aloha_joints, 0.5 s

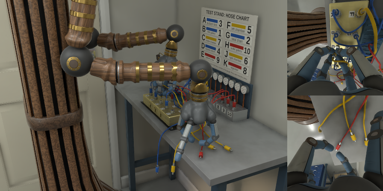R joints 13 -20 10 109 3 -89 36, 346 -385 891, 0 0 -100, 53 -85 0, 18, tips 0 -19 163, 140 0 163, 0 19 163, -146 0 158. L joints -31 -1 -3 100 7 -111 -100, 388 -4 956, -24 2 -97, 69 71 -15, 8, tips 0 13 178, 14 0 178, -1 -15 178, -14 0 178. Torso joints 678. Camera -202 -1204 1485, 35 86 -38, 92 -39 -3
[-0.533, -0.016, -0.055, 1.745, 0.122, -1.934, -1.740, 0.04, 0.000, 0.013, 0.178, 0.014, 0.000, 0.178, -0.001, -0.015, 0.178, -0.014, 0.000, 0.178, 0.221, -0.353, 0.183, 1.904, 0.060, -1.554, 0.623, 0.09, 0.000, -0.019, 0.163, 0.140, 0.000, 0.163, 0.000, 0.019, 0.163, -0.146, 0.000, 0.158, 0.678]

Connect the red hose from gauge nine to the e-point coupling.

[-0.535, -0.029, -0.058, 1.728, 0.110, -1.888, -1.743, 0.00, 0.000, -0.016, 0.157, -0.027, 0.000, 0.145, 0.000, 0.026, 0.145, 0.026, 0.000, 0.145, 0.186, -0.342, 0.229, 1.870, 0.074, -1.536, 0.438, 0.09, 0.000, -0.018, 0.163, 0.146, 0.000, 0.157, 0.000, 0.019, 0.162, -0.146, 0.000, 0.158, 0.678]
